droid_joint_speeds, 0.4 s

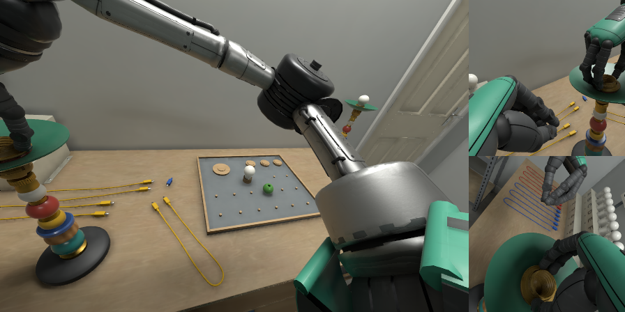R joints 123 29 -85 92 102 -65 9, 525 45 313, 2 2 -100, 53 85 3, 38, tips 13 20 124, 23 73 125, 6 74 124, -10 42 57, -22 41 52. L joints 76 47 -25 81 109 -87 -4, 563 208 317, -23 -57 -79, -73 63 -25, 0, tips 14 -43 124, 22 -52 126, 4 -52 125, -12 -51 122, -28 -53 109. Torso joints 164. Base. Head -41 24. Camera 171 -61 474, 58 -60 -55, -64 -76 15

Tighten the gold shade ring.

[0.32, -0.07, -0.29, 0.21, -0.42, -0.06, 1.30, 0.76, 0.000, 0.004, 0.000, 0.000, 0.000, 0.000, 0.000, 0.000, 0.000, 0.000, 0.003, -0.001, 0.002, 0.000, -0.003, 0.01, 0.00, 0.00, 0.00, 0.00, 0.00, 0.00, 1.00, 0.000, 0.000, 0.000, 0.000, 0.000, 0.000, 0.000, 0.000, 0.000, 0.000, 0.000, 0.000, 0.000, 0.000, 0.000, -0.002, 0.000, 0.000, 0.000, 0.00, 0.00]
